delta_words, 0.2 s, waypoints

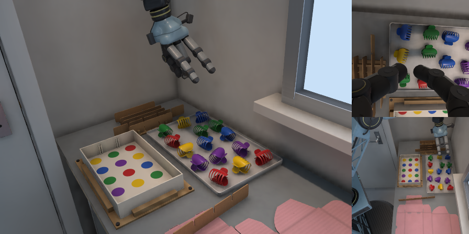R -9 316 932, 24 97 5, 53 -9 -84, 8, tips 0 -17 176, 30 125 157, 0 15 178, -30 125 157. Base. Camera 527, -4 46 89, 100 8 0

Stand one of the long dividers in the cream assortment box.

R left 8 down 22 away 22 tipnear 1 tipleft 2 open 1t500500500i500500500m500500500r500500500 B500500500
